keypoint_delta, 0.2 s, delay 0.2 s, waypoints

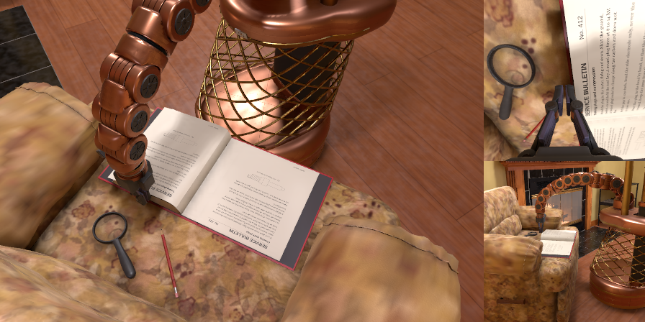R -234 839 469, 0 100 -1, 54 1 84, 4. Camera 1369, 1 82 57, 100 -1 0

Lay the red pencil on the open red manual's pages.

R512482475479499474534500506
